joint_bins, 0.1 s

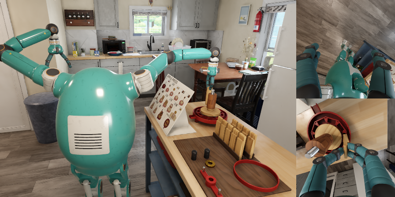R joints 110 49 100 73 76 95 85, 293 -691 208, 0 0 -100, 100 -8 0, 4, tips 0 -10 144, 12 11 146, -12 10 146. L joints 123 98 -73 115 -55 110 0, 323 323 338, 0 0 -100, 64 -77 0, 126, tips 0 75 145, 12 -74 147, -12 -74 147. Torso joints 468. Base. Camera -942 -246 605, 93 -2 -36, -2 -100 1

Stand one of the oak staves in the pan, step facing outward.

127 127 130 133 130 125 123 0 128 128 128 128 128 128 128 128 128 128 128 128 128 128 128 128 255 128 128 128 128 128 128 128 128 128 128 128 128 128
